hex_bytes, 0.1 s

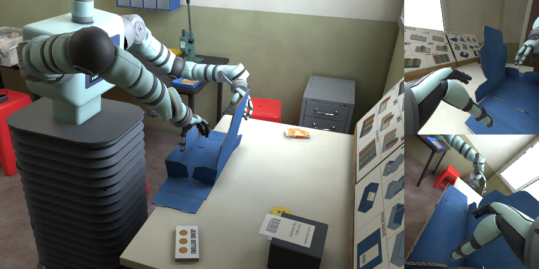R -17 568 1027, 8 99 10, 65 -13 75, 81, tips 13 -10 103, 18 89 104, 4 89 105. L 127 589 1265, -43 66 -62, -68 21 70, 81, tips 13 11 103, 18 -89 104, 3 -89 106. Base. Camera 1462, 1 47 88, 100 -2 0

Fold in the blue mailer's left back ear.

80A84F86084277F77F0008008008008008008008008008007957B47EA878875758000800800800800800800800800800800800800
